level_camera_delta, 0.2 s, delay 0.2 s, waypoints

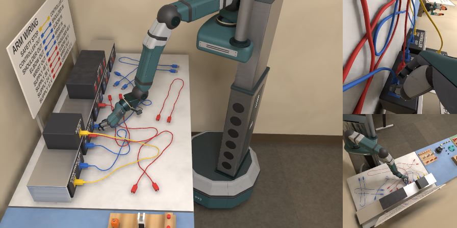R -311 979 1023, -83 55 10, -16 -7 -98, 2, tips 17 35 124, 17 59 125, 7 45 62. Base. Camera 1814, 1 66 75, 100 -1 0

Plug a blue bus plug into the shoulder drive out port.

R492496504500501500498t502529487i505469484m500500500 B500500500
